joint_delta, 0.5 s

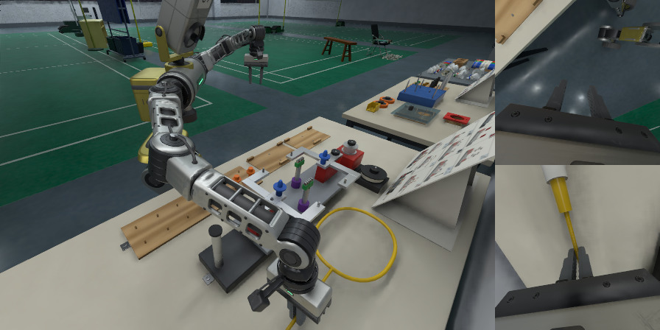R joints 85 75 -100 46 -83 69 105, 405 -688 44, 12 -12 -99, -71 69 -17, 6. L joints 112 68 -85 123 -69 107 -37, 330 270 244, 0 1 -100, -100 9 0, 40. Torso joints 342. Base. Camera 300 -882 559, 0 81 -58, 100 1 1

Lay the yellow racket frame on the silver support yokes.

R597497529488428608528494 L500501500500500500500500 B500500500
